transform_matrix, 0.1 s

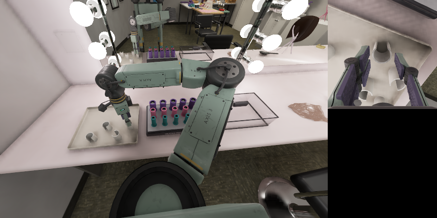R 579 146 77, 0 0 -100, -94 -35 0, 43. Base. Head -6 49. Camera 234 -8 534, 66 -7 -75, -10 -100 0
matrix: 0.353 -0.936 0.000 0.579 -0.936 -0.353 0.002 0.146 -0.002 0.000 -1.000 0.077; gripper: 0.043
base: 0.000 0.000 0.000
head: -0.099 0.851

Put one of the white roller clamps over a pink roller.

matrix: 0.353 -0.936 0.000 0.579 -0.936 -0.353 0.002 0.146 -0.002 -0.001 -1.000 0.060
